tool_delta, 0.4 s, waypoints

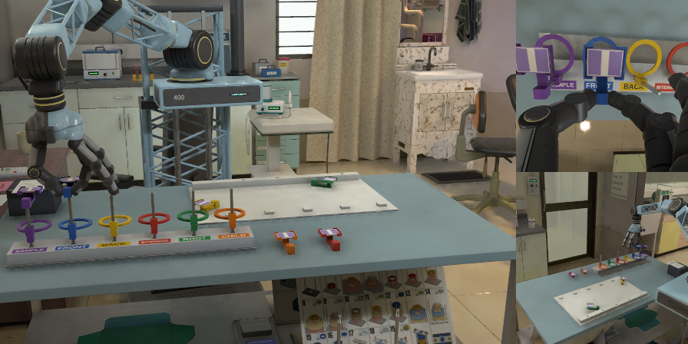R -412 361 1192, 5 99 12, 98 -7 17, 9, tips 0 -18 174, 30 94 176, 0 15 176, -30 99 175. Base. Camera 524, 0 27 96, 100 1 0

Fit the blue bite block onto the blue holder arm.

R500501509500501500491t500520491i500500500m500469484r500500500 B500500500
